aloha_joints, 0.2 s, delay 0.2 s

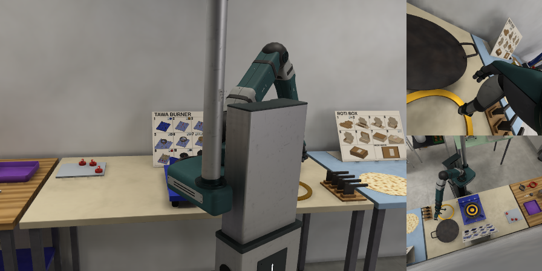R joints 77 42 106 -5 0, 211 -568 927, 0 1 -100, 23 -97 -1, 78, tips 15 1 125, 21 94 126, 4 94 125. Torso joints 708. Base. Camera -761 751 1464, 76 -59 -26, -61 -79 3
[1.336, 0.739, 1.846, -0.084, 0.000, 0.81, 0.015, 0.001, 0.125, 0.021, 0.094, 0.126, 0.004, 0.094, 0.125, 0.708, 0.000, 0.000, 0.000]

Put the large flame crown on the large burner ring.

[1.345, 0.839, 1.814, -0.159, -0.003, 0.81, 0.015, 0.001, 0.124, 0.022, 0.093, 0.126, 0.004, 0.094, 0.125, 0.708, 0.000, 0.000, 0.000]
